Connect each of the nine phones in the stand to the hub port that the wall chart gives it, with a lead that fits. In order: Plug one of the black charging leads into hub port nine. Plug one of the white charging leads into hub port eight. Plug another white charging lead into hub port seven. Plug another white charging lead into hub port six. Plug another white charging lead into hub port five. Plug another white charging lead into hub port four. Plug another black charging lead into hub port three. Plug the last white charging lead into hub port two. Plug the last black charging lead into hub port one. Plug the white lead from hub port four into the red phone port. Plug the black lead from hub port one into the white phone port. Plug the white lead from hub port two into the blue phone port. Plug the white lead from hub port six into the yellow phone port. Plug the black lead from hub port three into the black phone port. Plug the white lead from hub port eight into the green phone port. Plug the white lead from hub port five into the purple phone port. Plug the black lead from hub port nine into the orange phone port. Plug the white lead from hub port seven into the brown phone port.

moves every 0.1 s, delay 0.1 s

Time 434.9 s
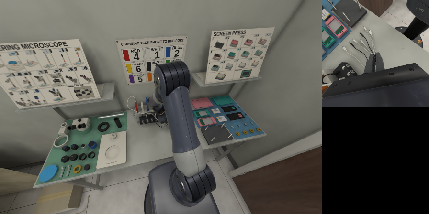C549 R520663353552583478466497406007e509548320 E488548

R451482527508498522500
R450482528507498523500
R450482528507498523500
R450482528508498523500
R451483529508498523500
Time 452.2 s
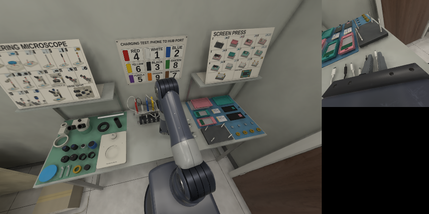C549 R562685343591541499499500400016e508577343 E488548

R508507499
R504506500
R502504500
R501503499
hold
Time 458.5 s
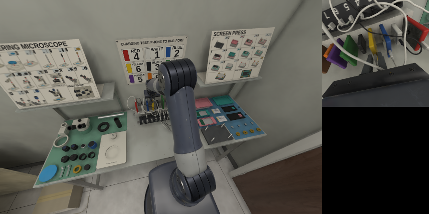C549 R483649403491590542402500479016e513544316 E488548

R504488484494500499500
R504490483492498496500
R505492480492495493500
R509493473492492490500
R515494464490488486500
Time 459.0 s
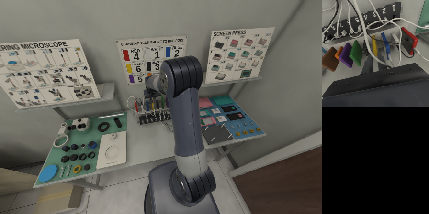C549 R485643394495594532403503475016e514540311 E488548

R522497461488486483500
R529504465487485483500
R534509467487485482500
R536511469487485482500
R536514471487485482500
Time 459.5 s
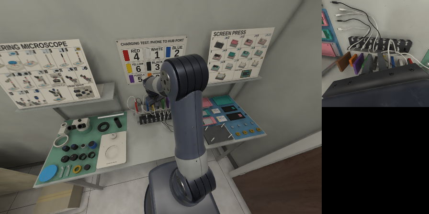C549 R498644375519597513417523449016e515537305 E488548

R537518475487485482500
R536522479487485483500
R536525481487485483500
R536526482488485482500
R535525483488485483500
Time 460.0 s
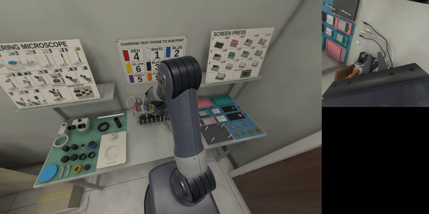C549 R518655362548588500446530422016e512541311 E488548

R534526483488485483500
R535526483488485482500
R534526483488485483500
R534526482488485483500
R532526485488485483500
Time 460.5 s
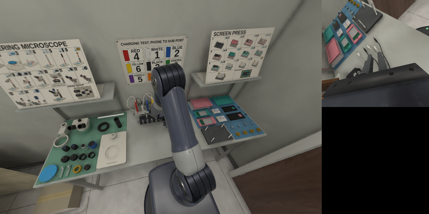C549 R537670353574567500480522404016e506553324 E488548

R528527490488485483500
R523525494489487484500
R516519498492490488500
R509511500495494493500
R504505500
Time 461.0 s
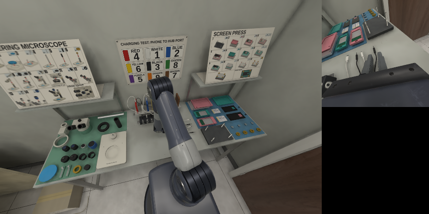C549 R550683349590543509509503400016e500574338 E488548

hold
hold
R513499502500499500500
R524500504500498500500
R524502504
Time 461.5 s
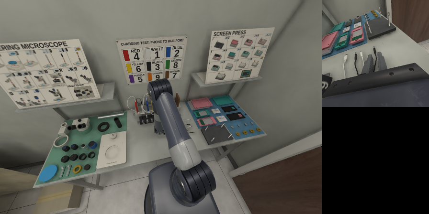C549 R553684350591541511512500401016e501576341 E488548

R517503502501499500500
R512505501
R508507500
R504507500
R501505500
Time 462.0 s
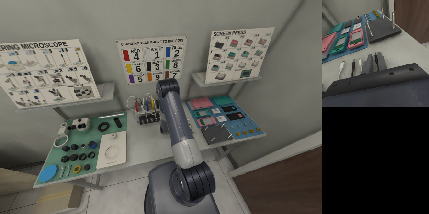C549 R562687351591540512513501401016e509579344 E488548

hold
hold
R500501499499500501484
R500500499
hold
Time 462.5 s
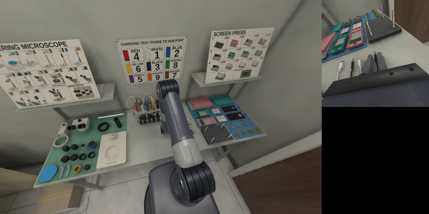C549 R562688351590541512513501401013e509580345 E488548

hold
hold
hold
hold
hold
R498491499500500501500
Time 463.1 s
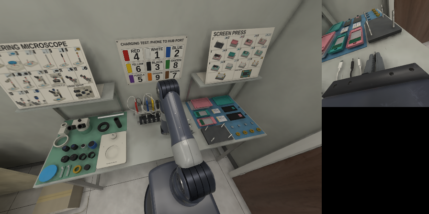C549 R562688351590541512513501401007e509580345 E488548

R494481499501501504500
R487468498501502512500
R479460499501503519500
R470461507501504524500
R463467518501505526500
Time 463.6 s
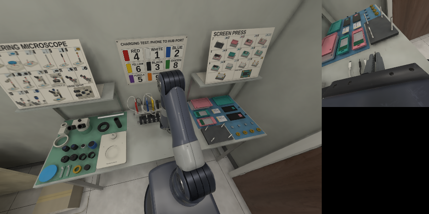C549 R556675351583555511510504401007e512559333 E488548

R460473526501505527500
R458476531501505528500
R457477533501505528500
R456477533501504527500
R455477534501504528500
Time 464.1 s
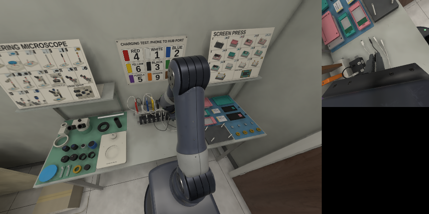C549 R534660364546588506498508400007e520540312 E488548

R455478534501505528500
R456479534502505528500
R458481536502505528500
R464487540501505528500
R470494544501504528500
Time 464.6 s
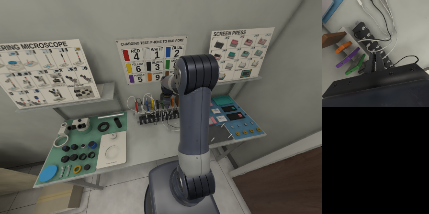C549 R510648383498600507486506401007e524539312 E488548

R475501544501504524500
R477507541501504520500
R483512529501502512500
R489514518501501505500
R495509508
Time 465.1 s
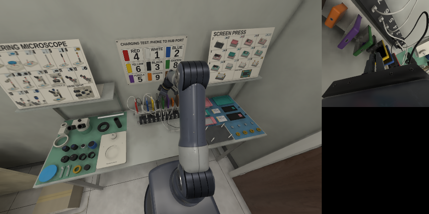C549 R496648404461592509478500402007e526551327 E488548

R499503502500500501500
hold
hold
R501506499
R501511499
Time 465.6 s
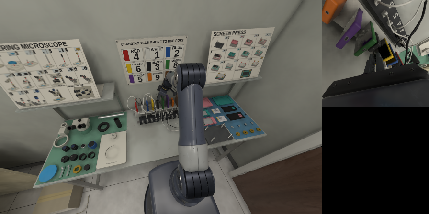C549 R495651407459591509478500402007e526553330 E488548

R501510499
R501507499
R501506499
R501506499
R500505499499500499500
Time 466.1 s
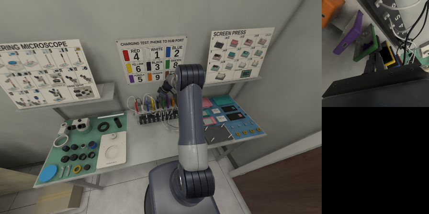C549 R495655407459591510478500402007e526555332 E488548

hold
hold
hold
R500505499
R500509499
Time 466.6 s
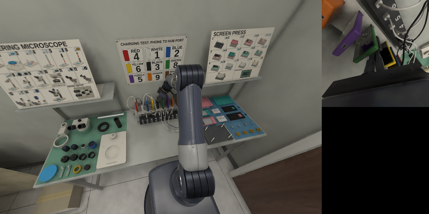C549 R495656407459591509478500402007e526556332 E488548

R500512499
R500514498
R500508498
R501504498
hold
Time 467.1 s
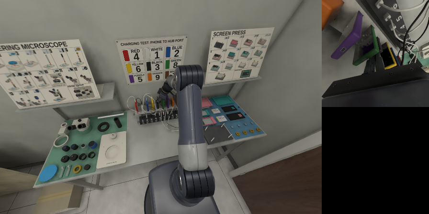C549 R495658407459591510478500402007e526556333 E488548

hold
R500504499500500499510
R500504499500500499509
hold
hold
